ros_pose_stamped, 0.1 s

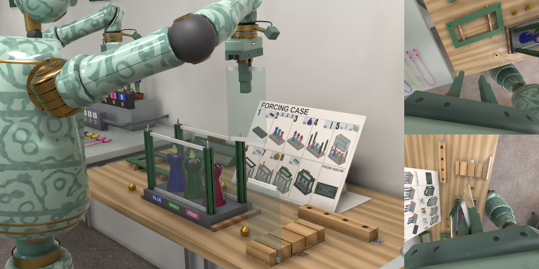R 496 -285 395, 0 0 -100, -86 -51 0, 2. L 402 408 366, 0 0 -100, -34 -94 0, 34. Base. Camera -182 -1353 600, 45 86 -24, 88 -47 -5
right_pose: {position: {x: 0.4957, y: -0.2847, z: 0.3947}, orientation: {x: -0.868, y: 0.496, z: -0.001, w: 0.000}}
right_gripper: {position: 0.0024}
left_pose: {position: {x: 0.4020, y: 0.4084, z: 0.3663}, orientation: {x: 0.985, y: -0.173, z: -0.001, w: 0.000}}
left_gripper: {position: 0.0339}
base: {forward: 0.0000, left: 0.0000, turn_left: 0.000}

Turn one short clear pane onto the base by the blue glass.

right_pose: {position: {x: 0.4900, y: -0.2323, z: 0.4041}, orientation: {x: -0.905, y: 0.426, z: 0.002, w: 0.000}}
right_gripper: {position: 0.0000}
left_pose: {position: {x: 0.4020, y: 0.4086, z: 0.3663}, orientation: {x: 0.985, y: -0.173, z: 0.000, w: 0.000}}
base: {forward: -0.0001, left: 0.0001, turn_left: -0.001}
